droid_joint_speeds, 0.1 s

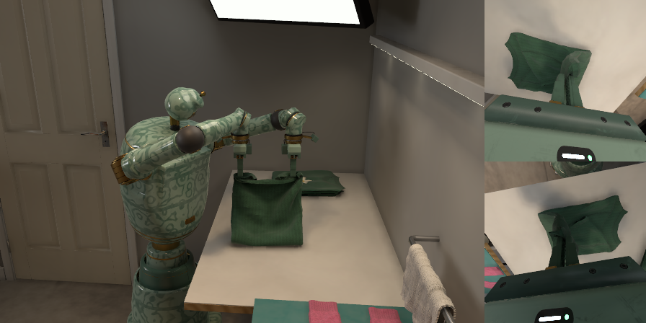R joints 129 -3 -88 94 153 -112 99, 361 81 1078, 4 -6 -100, -57 82 -7, 5. L joints 120 39 -89 92 147 -123 -48, 530 197 1079, 4 -4 -100, 57 -82 6, 6. Torso joints 256. Base. Camera 1361 -1258 1708, -56 76 -33, 81 59 -1

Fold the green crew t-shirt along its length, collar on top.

[0.00, 0.00, 0.00, 0.00, 0.00, 0.00, 0.00, 0.94, 0.00, 0.00, 0.00, -0.01, 0.00, -0.01, -0.01, 0.94, 0.000, 0.000, 0.000, 0.00]
